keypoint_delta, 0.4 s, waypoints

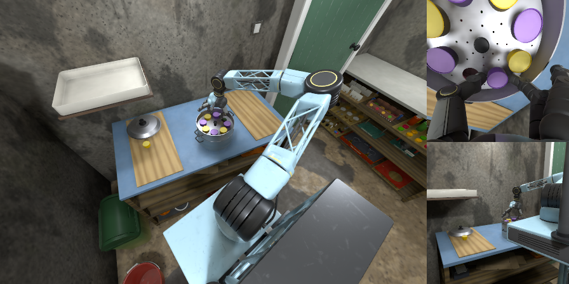R 17 769 821, -8 99 12, -88 -12 45, 45, tips 0 -36 176, 30 111 167, 0 33 178, -30 110 167. Camera 926, 0 80 61, 100 0 0

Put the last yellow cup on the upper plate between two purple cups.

R500490500504501497496500501t500499500i500507495m500501500r500507496
